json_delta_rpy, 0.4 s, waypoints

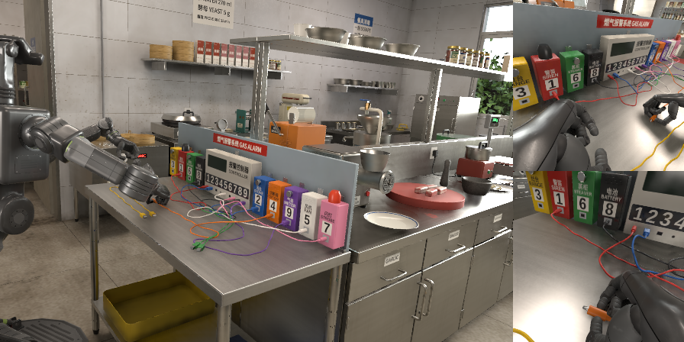R 477 -269 -4, 18 47 -86, 94 -35 0, 3, tips 18 33 106, 18 58 108, 6 43 74, -10 40 66, -21 39 60. L 580 -22 137, -47 -47 -74, -71 71 0, 10, tips 17 -29 107, 17 -65 108, 6 -43 75, -10 -40 67, -22 -39 59. Base. Camera -823 -1369 526, 88 42 -21, 44 -89 6

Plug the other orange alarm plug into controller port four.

{"right": {"position": {"x": 1.2, "y": -4.3, "z": 27.7}, "rotation": {"roll": -0.5, "pitch": 0.3, "yaw": -2.3}, "grip": 0.00, "thumb": {"thumb_x": 2.1, "thumb_y": 19.5, "thumb_z": -10.4}, "index": {"index_x": 4.1, "index_y": -18.5, "index_z": -11.5}, "middle": {"middle_x": 0.1, "middle_y": 0.0, "middle_z": -5.1}, "ring": {"ring_x": 0.0, "ring_y": 0.0, "ring_z": -5.2}, "little": {"little_x": 0.8, "little_y": 0.1, "little_z": -4.3}}, "left": {"position": {"x": 0.1, "y": -0.3, "z": 0.1}, "rotation": {"roll": 0.1, "pitch": 0.0, "yaw": 0.0}, "thumb": {"thumb_x": -0.6, "thumb_y": -0.5, "thumb_z": -0.5}, "index": {"index_x": -0.1, "index_y": -0.2, "index_z": -0.2}, "middle": {"middle_x": -0.1, "middle_y": -0.1, "middle_z": 0.0}, "ring": {"ring_x": 0.0, "ring_y": 0.0, "ring_z": 0.2}, "little": {"little_x": 0.2, "little_y": 0.0, "little_z": 0.0}}, "base": {"forward": 0.0, "left": -0.2, "turn_left": 0.0}}
